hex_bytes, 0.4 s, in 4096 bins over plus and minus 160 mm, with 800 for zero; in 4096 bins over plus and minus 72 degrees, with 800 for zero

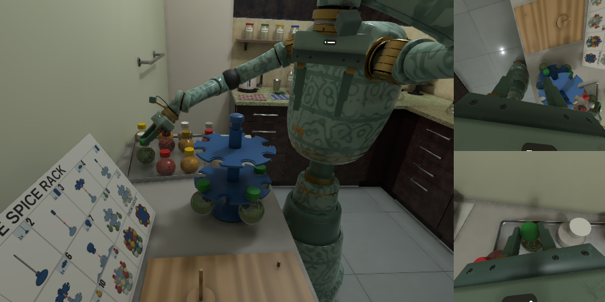R -297 401 927, -67 66 -35, -47 0 88, 35. L 168 119 461, -1 100 0, -93 -1 37, 60. Base. Camera 510, 2 42 91, 100 -4 0

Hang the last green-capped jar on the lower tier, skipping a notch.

A8A77753085E7FE7AAC4C80080080080080080073E800800800
